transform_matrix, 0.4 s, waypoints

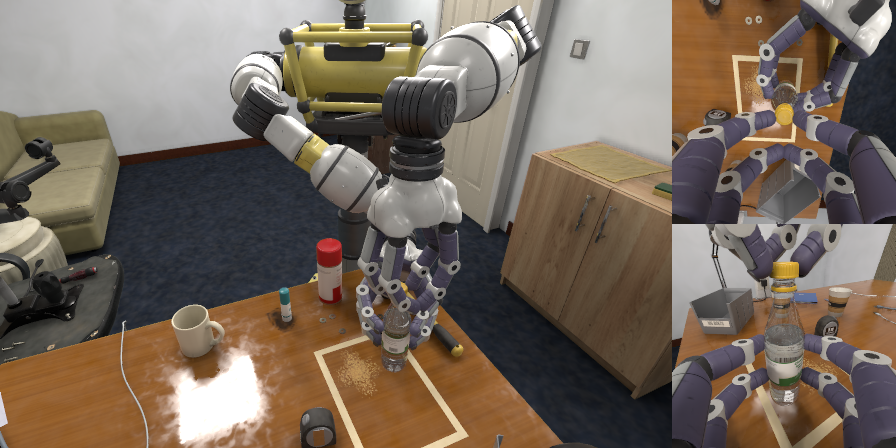R 921 190 88, 96 1 -27, 1 -100 0, 49, tips 29 -36 234, 29 38 234, -29 38 234, -29 -36 234. L 955 205 229, 7 4 -100, -53 85 0, 24, tips 29 25 233, 29 -25 233, -29 -10 233, -29 9 233. Camera 1514 160 721, -84 -14 -53, -15 99 -1
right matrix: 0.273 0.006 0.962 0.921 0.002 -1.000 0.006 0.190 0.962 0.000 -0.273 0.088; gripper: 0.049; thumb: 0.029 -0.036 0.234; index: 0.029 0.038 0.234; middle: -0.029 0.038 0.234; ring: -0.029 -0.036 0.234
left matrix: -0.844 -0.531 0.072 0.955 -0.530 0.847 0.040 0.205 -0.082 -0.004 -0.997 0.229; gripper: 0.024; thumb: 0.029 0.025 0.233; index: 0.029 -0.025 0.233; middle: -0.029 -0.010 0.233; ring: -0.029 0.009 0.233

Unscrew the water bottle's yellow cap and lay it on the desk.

right matrix: 0.276 0.005 0.961 0.921 0.001 -1.000 0.006 0.190 0.961 -0.001 -0.276 0.086; gripper: 0.034; thumb: 0.029 -0.023 0.230; index: 0.029 0.017 0.227; middle: -0.029 0.017 0.228; ring: -0.029 -0.017 0.228
left matrix: -0.845 -0.530 0.072 0.955 -0.529 0.848 0.040 0.205 -0.082 -0.004 -0.997 0.256; gripper: 0.008; thumb: 0.029 0.004 0.225; index: 0.029 0.005 0.220; middle: -0.029 0.019 0.218; ring: -0.029 -0.019 0.218
